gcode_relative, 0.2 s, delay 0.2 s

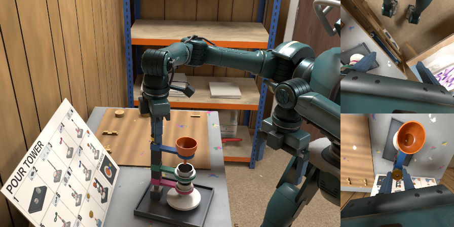R 545 -254 231, 0 0 -100, 37 93 0, 27. L 352 6 197, 0 0 -100, 0 100 0, 110. Base. Camera 1010 422 754, -53 -70 -49, -80 60 1

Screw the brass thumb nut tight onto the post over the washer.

T1 G91 G1 X0.0 Y0.1 Z0.0 A-0.3 B0.0 C-25.9 S0.3
